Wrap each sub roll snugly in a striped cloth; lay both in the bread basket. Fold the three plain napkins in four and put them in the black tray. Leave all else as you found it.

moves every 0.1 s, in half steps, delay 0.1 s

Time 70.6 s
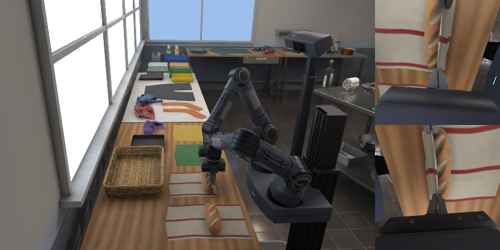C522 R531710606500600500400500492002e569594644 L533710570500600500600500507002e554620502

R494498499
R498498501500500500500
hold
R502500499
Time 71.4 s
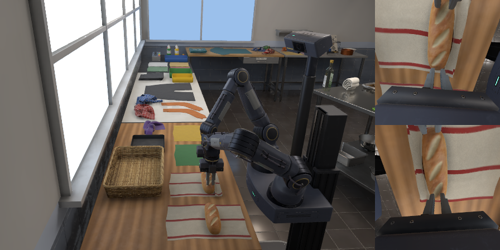C522 R529710606500600501400500493014e567595643 L531710570500600499600500508014e553620502

R481498500 L483500499
R480500498 L480500498
R479502497 L477502498
R480504498 L477504498
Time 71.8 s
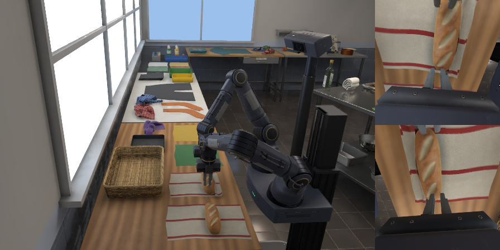C522 R524710605500600501400500493014e565596643 L527710570500600499600500508014e552621503

R478506500 L480506498
R480508498 L480508498
R482512497 L483512499
R483514499 L485514498e489520498
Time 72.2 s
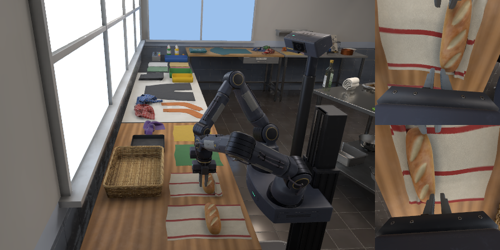C522 R519712605500600501400500493014e561599642 L522712569500600499600500508014e550624503

R486516500 L487514499
R488516500 L487518499
R490516499 L488516500
R493514500 L493514500
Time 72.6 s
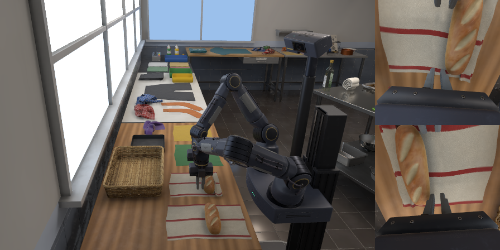C522 R516716605500600501400500493014e558601641 L519716569500600499600500508014e548627504

R496510500 L496510500
R497506499 L497506499
hold
L500500500
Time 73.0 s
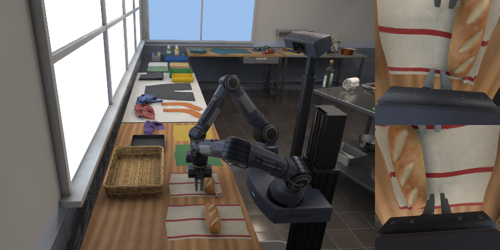C522 R515718605500600501400500493014e556602640 L518718569500600499600500508014e548628504

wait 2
R503492501 L503490501
R503482501500500500496 L503480501503500501496
R504470500 L504470500
R507464500498500501494 L509466499500500500494
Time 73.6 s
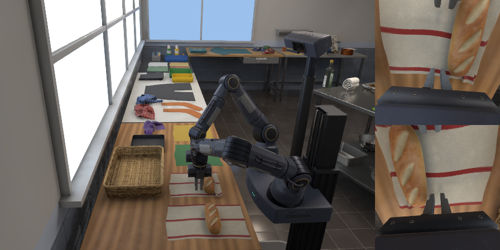C522 R515716605500600501400500493014e558601641 L518715569500600500600500508014e549626503

R513462501 L514464500
R520466502499500498488 L520464502500500500494
R532472501 L532472501
R543478504 L542478502
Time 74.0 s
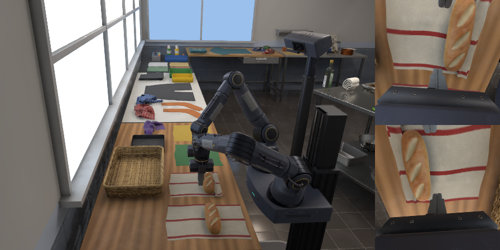C522 R518708605500600500400500493000e564597644 L521708569500600500600500508000e553621502

R550488504 L549486502e514486491
R550494504 L550494504
R550498504 L549500502
R550500504 L550500504
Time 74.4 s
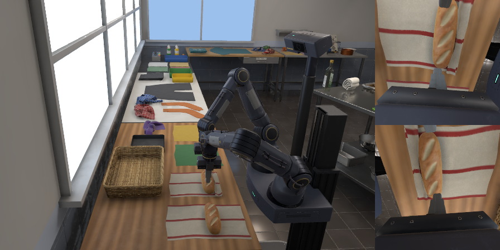C522 R528706606500600500400500493000e571593646 L531706570500600500600500508000e556618501

R549502502 L550500504
R543504501 L544502503
R537516502 L539518501
R533532503 L533532503
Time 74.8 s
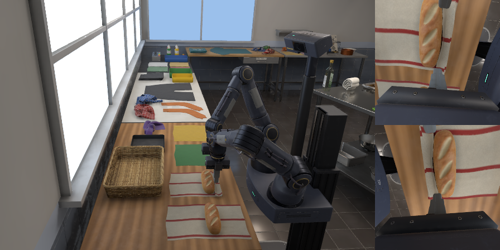C522 R538707606500600500400500493000e574592647 L540707570500600500600500508000e558615502

R523542502 L521540503e480520506
R510542501 L510542501
R504540500 L504542500
R503536501 L504536500
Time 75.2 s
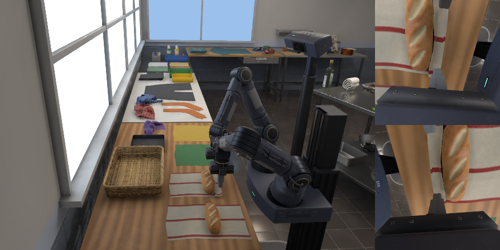C522 R541716607500600500400500493000e569594643 L544716571500600500600500508000e553620503

R503526501 L503526501
R503518501 L503518501
R502510499 L502510499
hold
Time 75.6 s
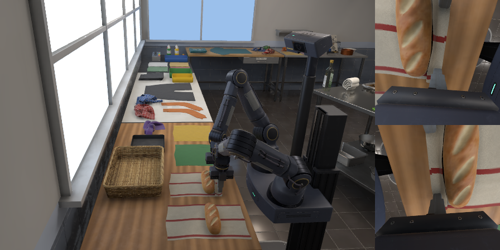C522 R542721607500600500400500493000e565596640 L544721571500600500600500508000e551622505

hold
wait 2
L501500502
R503500501
R503502501 L503502501
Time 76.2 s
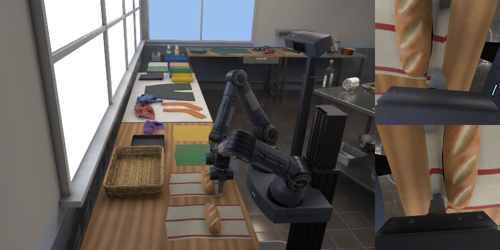C522 R542721607500600500400500493000e565596640 L544721571500600500600500508000e551622505

hold
hold
R503502501 L503500501
R506502501 L504502500
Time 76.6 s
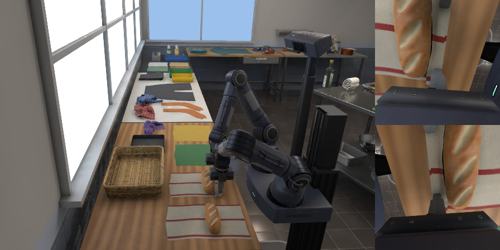C522 R542722607500600500400500493000e565596640 L544722571500600500600500508000e551622505

R510502501 L510502501
R514502500 L514502500
R520500502 L519502500
R521500503 L522500500
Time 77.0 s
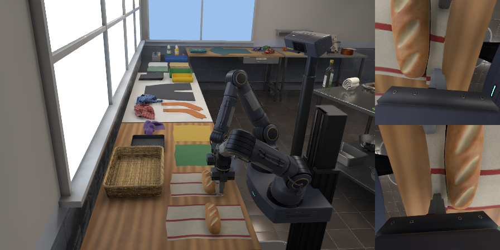C522 R544722607500600500400500493000e566595640 L547722571500600500600500508000e551621505

R521502503 L522500500
R523500502 L522500500
R523500502 L522500500
R523502502 L523500502
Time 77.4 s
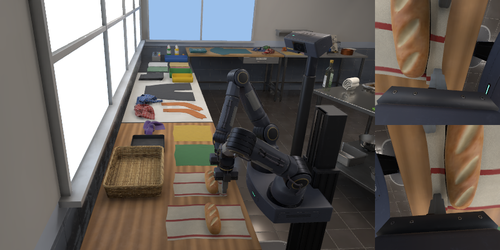C522 R548722607500600500400500493000e567594639 L551722571500600500600500508000e552620506

R522500500 L523500502
R523500502 L522500500
R523500502 L522500500
R523500502 L522500500
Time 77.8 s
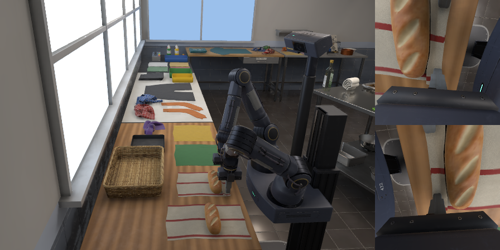C522 R552722608500600499400500493000e569593639 L555722572500600500600500508000e552619508

R523502502 L523500502
R522500500 L521500503
R523500502 L520502502
R522500500 L522500500
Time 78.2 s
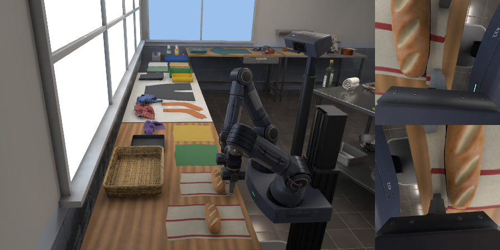C522 R557722608500600500400500493000e571592638 L559722572500600500600500508000e553618509

R522500500 L522500500
R520500502 L520502502
R515500502 L517500501
R510502501 L512500500
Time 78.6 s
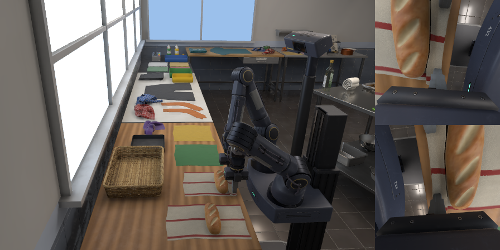C522 R560722608500600500400500493000e572592637 L563722572500600500600500508000e553617511

R507502500 L507502500
hold
hold
hold
R503496501 L503492501
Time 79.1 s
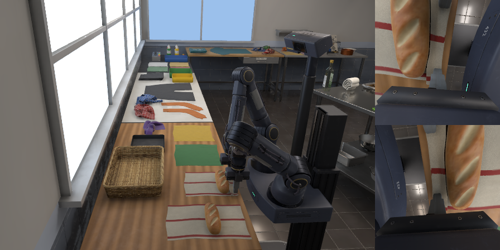C522 R561722608500600500400500493000e573591637 L564722572500600500600500508000e553616511

R503492501 L503482501
R503490501501498502500 L500468500
R500488500 L500460500
R500488500 L500458500500502500500
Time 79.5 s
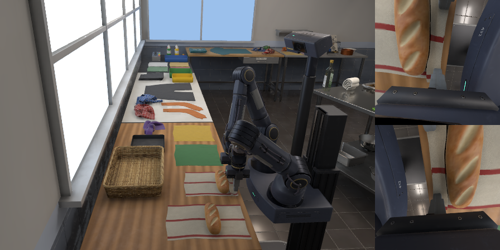C522 R561720608500600500400500492000e575591639 L564717572500600500600500508000e557613508

R500488500 L497460499
L490464499
L483470499
L467476497
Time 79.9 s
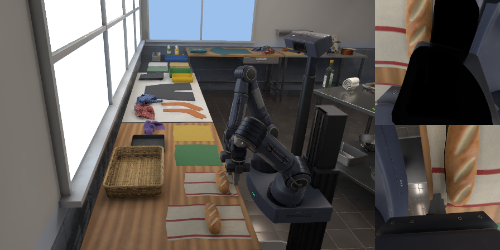C522 R561719608500600500400500492000e576590640 L562709572500600500600500507000e561610505

L455480496e498510482
L448486497
L448492497
L448496497
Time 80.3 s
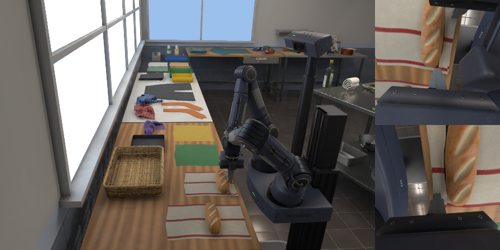C522 R561719608500600500400500492000e576590640 L552706572500600500600500507000e560612502

L448500497
L450502496
L452502495
R504498495 L456504497
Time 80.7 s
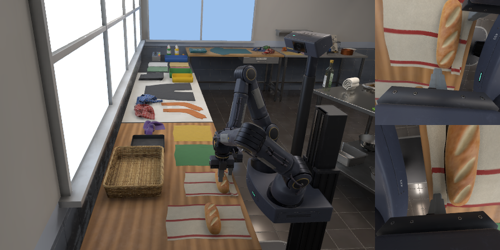C522 R561719608500600500400500492000e576590640 L541706571500600500600500507000e558615501

R505498490 L462506503e482522502
R505498482 L467506516500500500500
R506496475 L472508530
R506496468 L474512545
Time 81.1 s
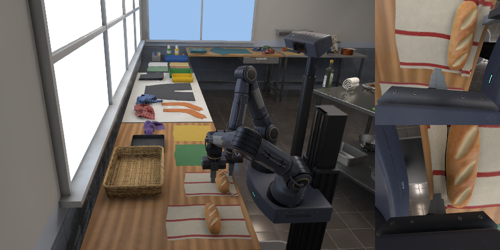C522 R562718606500600500400500492000e576590638 L533707573501600500600499507000e553619504

R505500463 L476516551
R505500459 L478518552
R505500459 L483520544
R505500466 L492524529
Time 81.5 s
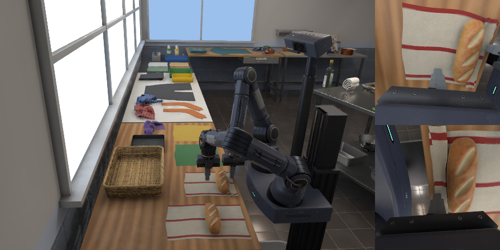C522 R562718597500600500400500492000e574591632 L527711583501600500600499507000e547624514

R504500469 L497530518
R504504476 L502534511e483524511
R503510486 L502534506
R501514494 L502530503
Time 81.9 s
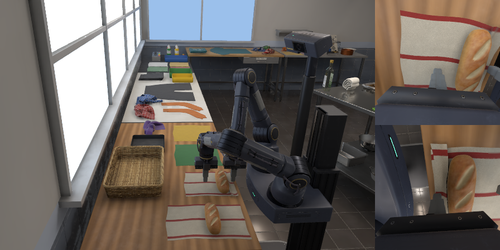C522 R563719592500600500400500492000e572591627 L527718587501600500600499507000e543628517

R502514496500500500500 L501524502
R502508499
hold
hold
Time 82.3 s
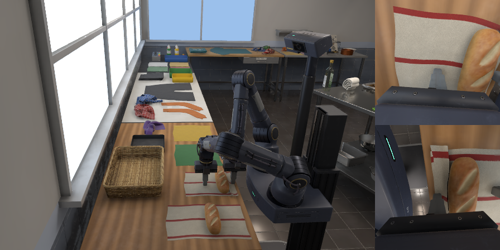C522 R563722591500600500400500492000e571592624 L526722587500600500600500507000e543630518

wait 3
R502500499
hold
hold
R503502501
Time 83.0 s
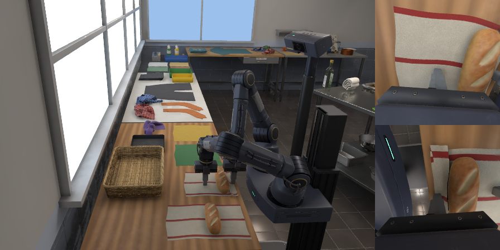C522 R563722591500600500400500492000e571592624 L527722587500600500600500507000e543630518

L503500501
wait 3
L502500499
R500500500 L502502499
L502504499
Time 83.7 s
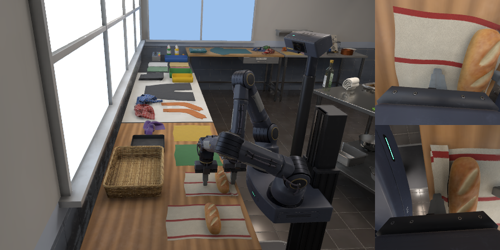C522 R563722591500600500400500492000e571593624 L527722587500600500600500507000e542630518

L501506502
R503502501
L502506499
R503500501 L500506500
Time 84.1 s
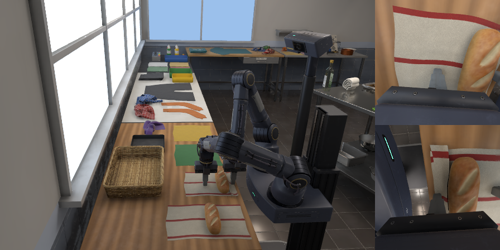C522 R563722591500600500400500492000e571593624 L527722587500600500600500507000e542630518

L497506499
L494506499
L490504499
L486504497
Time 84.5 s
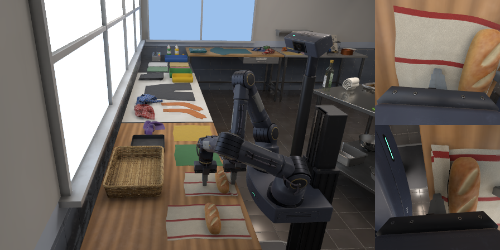C522 R563722591500600500400500492000e571593624 L525722587500600500600500507000e542630518

L485504498
L483506496
L482506497
L482506497
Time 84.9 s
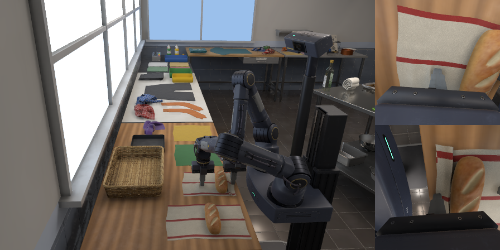C522 R563722591500600500400500492000e571593624 L522722587501600500600499507000e542631518

L480506498
L480506498
L482504497
R500500500 L482504497
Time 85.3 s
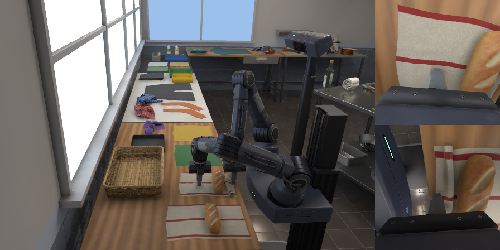C522 R563722591500600500400500492000e571593624 L518722587501600500600499507000e541632519

L483506496
L482506497
L482506497
L482506497
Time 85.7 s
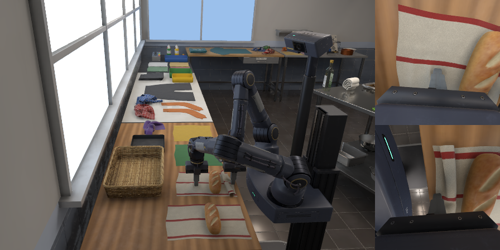C522 R563722591500600500400500492000e570593624 L514722586500600500600500507000e541634519

R502502499 L483506496
L482506497
R502500499 L482506497
L483506496
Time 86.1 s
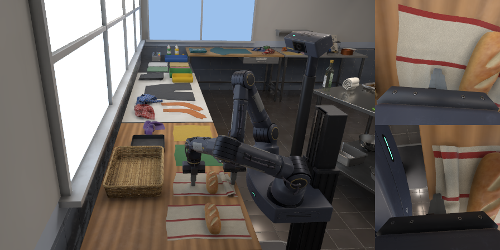C522 R563722591500600500400500492000e570593624 L510722586500600500600500507000e540635519

L486506497
L489506498
L492506498
L494506499
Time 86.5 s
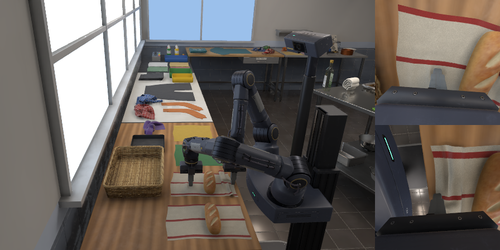C522 R563722591500600500400500492000e570593623 L508722586500600500600500507000e540635520

hold
hold
hold
R501498502 L502498499
R501494502 L503488498
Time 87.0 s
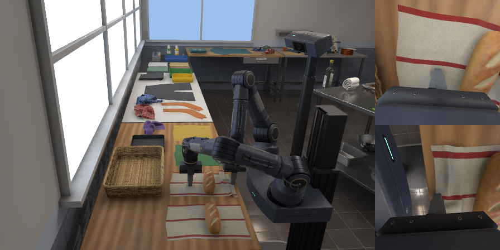C522 R563722591500600500400500492000e571593624 L507722585500600500600500507000e540635520

R501490502 L507476496
R501486502500500500510 L512464492500498500510
R502486503500502500507 L516458488498498501506
R500486504500502500508 L521458484498500501508
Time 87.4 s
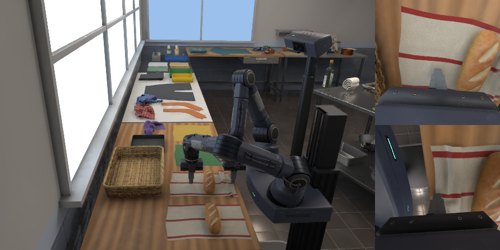C522 R563720592500600500400500493000e572592627 L509716584500600500600500508001e542631518

R500488507 L529460482500500500500
R500490507500500500510 L532462480
R500492507 L537470479500500500509e521478470
R499492510 L538480478500500500512
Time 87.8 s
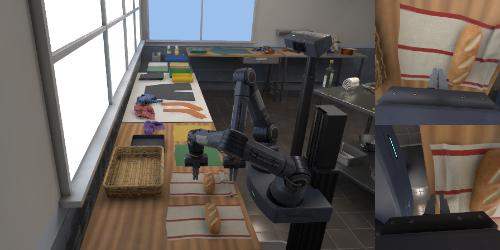C522 R562717593500600500400500493010e574591630 L516708580500600500600500508011e547624512

R499492513 L540490481
R497492514500500500505 L545496485500500500503
R495494515 L549496488
R495496518500500500503 L552496486500500500504
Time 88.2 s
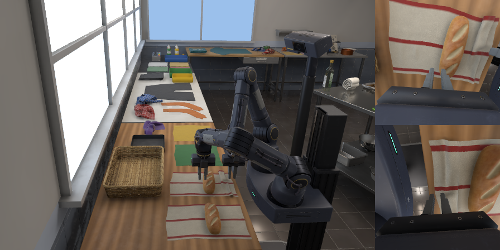C522 R561716596500600500400500493015e575590634 L525707576500600500600500508017e551620508

R495496518 L554498487
R496494517500500500503 L555498489499500498503
R496496519 L554498492e514488489
R496496519 L552498493e514488489
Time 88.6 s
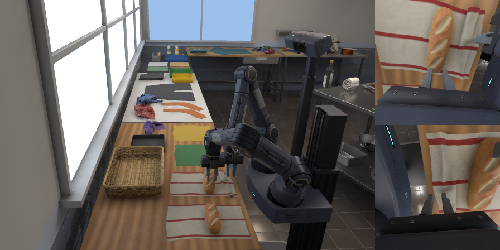C522 R560715600500600500400500493021e576590638 L536706574500600500600500508024e556616505

R495496518 L551500494e514486491
R495496518500500500505 L552502496
R495498518 L549506495
R496500517 L548512498500500500503
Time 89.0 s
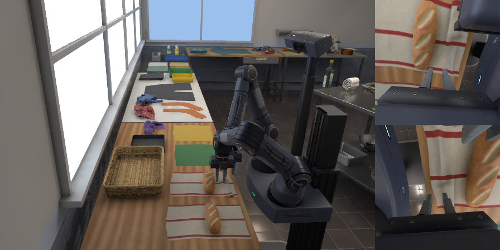C522 R559715603500600500400500493026e577590641 L546707573500600500600500508024e559613504

R495500515 L548518498
R495500515 L548522498
R494500513 L542524499
R496502512 L536522501
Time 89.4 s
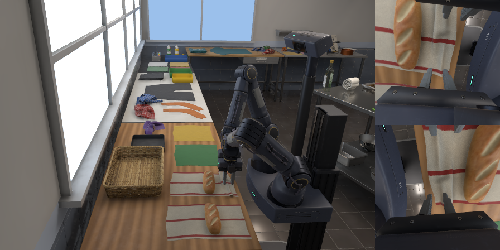C522 R557715607500600500400500493026e577590643 L556712572500600500600500508027e559611507

R496502509 L526518500
R499500506 L521512499
hold
hold
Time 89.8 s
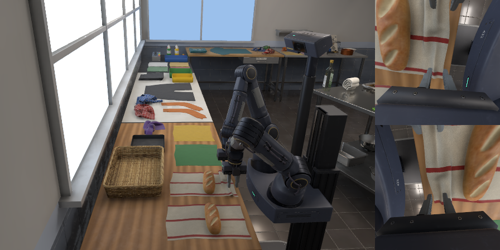C522 R556715608500600500400500493026e577590644 L560714573500600500600500508027e558611508

L503500501
Le495508496
hold
hold
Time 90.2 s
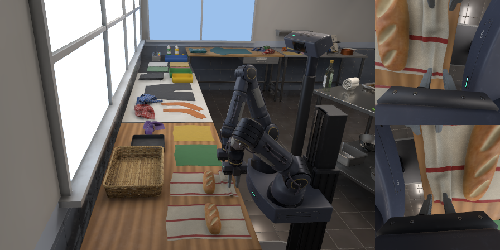C522 R556715608500600500400500493026e577590644 L560715573500600500600500508027e557612508

R497494499500500500503 L497492492500500500503
R493488500500500500509 L493486481500500500511
R486482497 L488476470
R482478495501500502516 L485470462500500500522
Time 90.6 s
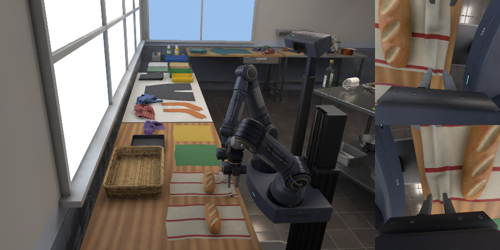C522 R555713608500600500400500493026e578590645 L559712569500600500600500508038e561611504

R477474491 L481468451
R475472490500500500524 L476472444501502502505
R472476489500500500500 L473482439
R471482488500498500523 L471492440500500500505
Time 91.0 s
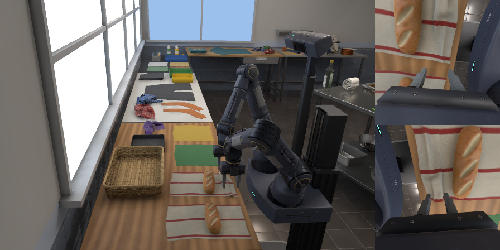C522 R549708606500600500400500493047e580590646 L554706558500600500600500507054e572607493

R471490485500500500500 L469496439
R473494484500502500506 L469498439500500500504e530504462
R474496481 L467498438e530506465
R472496478501502502505 L467498438500500500505e528506470
